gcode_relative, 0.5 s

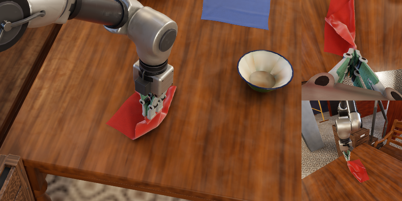R 648 450 866, 0 1 -100, 90 -43 -1, 2. Camera 797 -333 1789, -13 65 -75, 98 20 1

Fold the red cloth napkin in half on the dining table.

G91 G1 X52.9 Y-41.2 Z-48.3 A0.0 B0.0 C0.0 S0.2
